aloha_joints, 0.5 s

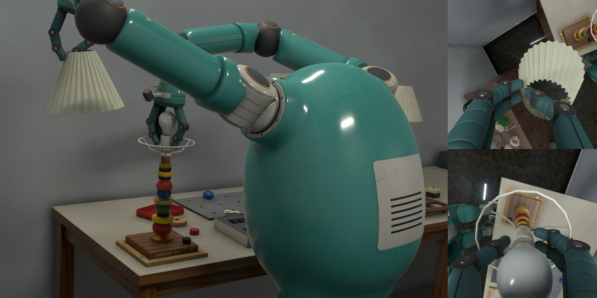R joints 123 16 -83 81 112 -83 81, 368 148 292, 1 0 -100, 99 12 1, 36, tips 0 -27 145, 12 26 146, -12 26 147. L joints 133 96 -86 97 -74 115 -100, 391 424 502, 13 17 -98, -61 -76 -22, 0, tips 0 9 145, 12 -6 147, -12 -6 147. Torso joints 473. Base. Camera -885 1181 601, 70 -69 -19, -69 -72 7
[2.315, 1.668, -1.495, 1.690, -1.298, 2.005, -1.749, 0.00, 0.000, 0.009, 0.145, 0.012, -0.006, 0.147, -0.012, -0.006, 0.147, 2.147, 0.286, -1.447, 1.413, 1.952, -1.441, 1.422, 0.28, 0.000, -0.027, 0.145, 0.012, 0.026, 0.146, -0.012, 0.026, 0.147, 0.473, 0.000, 0.000, 0.000]

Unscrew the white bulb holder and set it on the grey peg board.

[2.312, 1.666, -1.497, 1.689, -1.298, 2.003, -1.749, 0.00, 0.000, 0.001, 0.142, 0.012, -0.001, 0.144, -0.012, -0.001, 0.144, 2.206, 0.289, -1.528, 1.409, 2.030, -1.373, 2.205, 0.14, 0.000, -0.018, 0.145, 0.012, 0.016, 0.146, -0.012, 0.017, 0.147, 0.474, 0.000, 0.000, 0.000]
